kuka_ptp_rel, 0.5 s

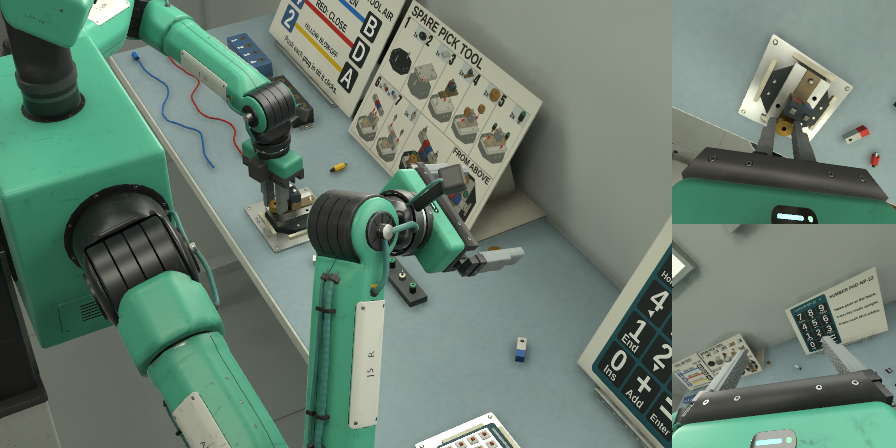R joints 11 65 45 138 80 -87 -135, 435 -425 1360, 90 18 -40, 4 -94 -34, 110. L joints 70 53 -92 125 -110 83 94, 432 209 933, 0 1 -100, 33 -94 -1, 23. Torso joints 726. Base. Camera -122 -1189 2125, 33 69 -64, 89 -45 -2

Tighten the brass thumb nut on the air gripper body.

R: PTP_REL {A1 0.05, A2 0.09, A3 -0.04, A4 -0.02, A5 0.03, A6 0.02, A7 0.06}
L: PTP_REL {A1 4.24, A2 -0.18, A3 -4.90, A4 0.02, A5 1.11, A6 -2.78, A7 -60.38}
L: GRIP(0.2)
